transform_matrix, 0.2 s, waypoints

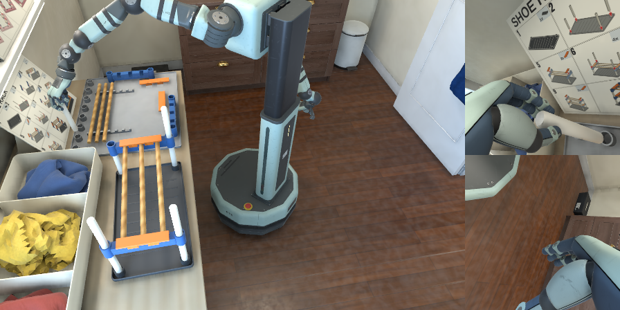R -96 -347 558, -15 -52 -84, 96 12 -25, 81, tips 13 -10 103, 18 89 104, 3 90 105, -11 90 102. L 479 655 1017, 0 0 -100, 0 -100 0, 13, tips 13 -27 104, 20 -53 105, 5 -52 105, -8 -34 50. Base. Camera -639 1114 1854, 39 -55 -74, -82 -58 0
right matrix: -0.235 0.960 -0.151 -0.096 0.844 0.124 -0.522 -0.347 -0.483 -0.250 -0.839 0.558; gripper: 0.081; thumb: 0.013 -0.010 0.103; index: 0.018 0.089 0.104; middle: 0.003 0.090 0.105; ring: -0.011 0.090 0.102
left matrix: 1.000 0.002 0.000 0.479 0.002 -1.000 -0.002 0.655 0.000 0.002 -1.000 1.017; gripper: 0.013; thumb: 0.013 -0.027 0.104; index: 0.020 -0.053 0.105; middle: 0.005 -0.052 0.105; ring: -0.008 -0.034 0.050
base: 0.000 0.000 0.000

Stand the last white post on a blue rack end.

right matrix: -0.234 0.960 -0.150 -0.096 0.844 0.124 -0.522 -0.347 -0.483 -0.249 -0.839 0.558
left matrix: 1.000 0.004 -0.001 0.444 0.004 -1.000 -0.003 0.658 -0.001 0.003 -1.000 1.046; gripper: 0.000; thumb: 0.014 -0.039 0.100; index: 0.019 -0.047 0.103; middle: 0.005 -0.047 0.103; ring: -0.008 -0.035 0.048
